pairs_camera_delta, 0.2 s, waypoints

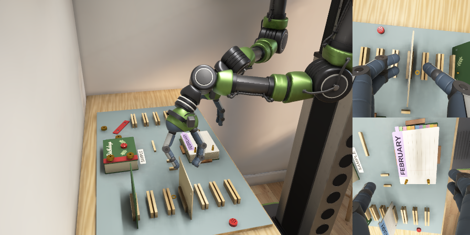R 92 9 1062, -16 88 44, 96 4 28, 120, tips 0 -69 146, 12 68 147, -12 68 147. L 27 124 834, 10 99 2, -97 10 -20, 38, tips 0 28 146, 12 -27 147, -12 -27 147. Base. Camera 1484, 1 -88 -48

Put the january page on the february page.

R: position x=+0 y=+0 z=+1 rotation rx=+0.0 ry=+0.0 rz=-0.1 grip=-1 thumb thumb_x=+0 thumb_y=+0 thumb_z=+0 index index_x=+0 index_y=+0 index_z=+0 middle middle_x=+0 middle_y=+0 middle_z=+0 | L: position x=+0 y=+4 z=+3 grip=-9 thumb thumb_x=+0 thumb_y=-5 thumb_z=+0 index index_x=+0 index_y=+6 index_z=+0 middle middle_x=+0 middle_y=+5 middle_z=+0 | base forward=+0 left=+0 turn_left=+0.0
